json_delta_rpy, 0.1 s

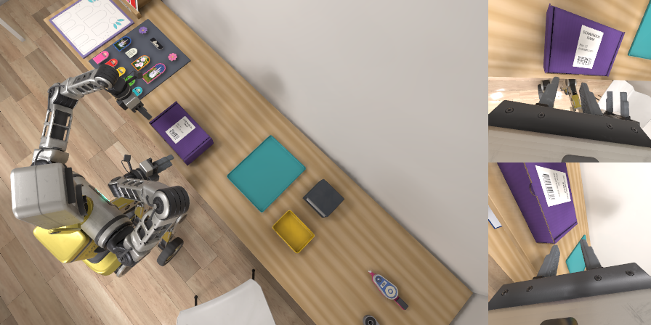R 362 -79 147, 87 -16 -47, 46 -8 88, 40. L 449 114 194, 3 -34 -94, -19 -92 33, 40. Base. Camera 343 -481 1130, 20 16 -97, 62 -78 0

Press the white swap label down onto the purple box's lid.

{"left": {"position": {"x": 0.2, "y": 1.3, "z": 0.9}}}
